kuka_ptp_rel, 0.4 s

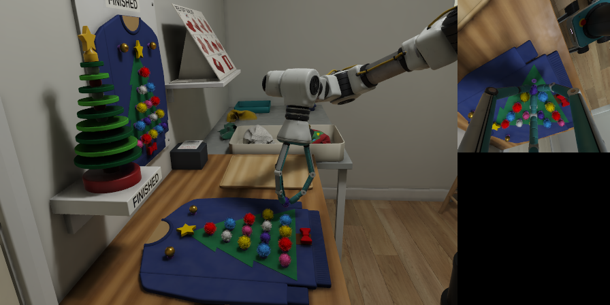R joints 55 43 -61 111 -113 86 120, 468 -60 885, 13 23 -97, -50 86 13, 16, tips 0 -14 199, 12 8 199, -12 7 199. Torso joints 386. Base. Camera 466 717 1281, 17 -93 -32, -98 -16 -6

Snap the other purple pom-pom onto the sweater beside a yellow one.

PTP_REL {A1 -0.97, A2 -0.25, A3 -0.78, A4 -0.54, A5 -1.46, A6 -0.93, A7 -0.23}
GRIP(1.1)
